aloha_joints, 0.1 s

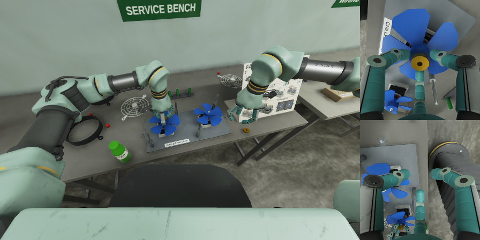R joints 104 53 -103 116 -115 102 50, 442 -260 175, 0 0 -100, -94 35 0, 43, tips 0 -29 146, 26 15 146, -26 15 146. L joints 82 25 -84 101 -135 116 106, 483 83 117, -1 0 -100, 36 93 0, 40, tips 0 28 147, 24 -14 146, -24 -14 147. Torso joints 478. Base. Head 0 52. Camera 102 -1 587, 62 0 -79, 0 -100 0
[1.432, 0.439, -1.462, 1.770, -2.355, 2.019, 1.849, 0.28, 0.000, 0.028, 0.147, 0.024, -0.014, 0.146, -0.024, -0.014, 0.147, 1.820, 0.921, -1.804, 2.022, -2.002, 1.772, 0.881, 0.30, 0.000, -0.029, 0.146, 0.026, 0.015, 0.146, -0.026, 0.015, 0.146, 0.478, 0.000, 0.000, 0.000, 0.001, 0.902]

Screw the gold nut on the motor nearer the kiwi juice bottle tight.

[1.359, 0.431, -1.358, 1.769, -2.475, 2.142, 2.428, 0.28, 0.000, 0.028, 0.147, 0.024, -0.014, 0.146, -0.024, -0.014, 0.147, 1.820, 0.921, -1.804, 2.022, -2.002, 1.772, 0.881, 0.30, 0.000, -0.030, 0.146, 0.026, 0.015, 0.146, -0.026, 0.015, 0.147, 0.478, 0.000, 0.000, 0.000, 0.001, 0.902]
